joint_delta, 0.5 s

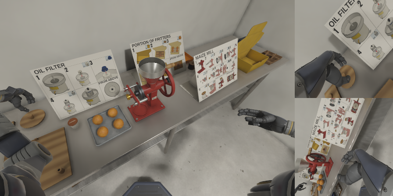R joints 90 51 -61 56 110 -91 21, 421 -447 981, 13 99 -8, 84 -16 -52, 42, tips 15 18 124, 24 75 125, 6 76 125, -10 40 66, -21 39 59. L joints 52 50 0 65 21 -87 -35, 485 597 969, -3 -1 -100, -97 -23 3, 40, tips 15 -19 124, 24 -74 125, 6 -74 125, -10 -40 66, -21 -39 60. Torso joints 620. Base. Head 0 50. Camera 110 0 1477, 64 0 -77, 0 -100 0

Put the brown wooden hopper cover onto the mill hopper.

R500500500499500500500500t500500500i501500500r500500499l501500499 L538576523228523679386501t500500500i500500500m500500500r500500500l501500499 B500500500
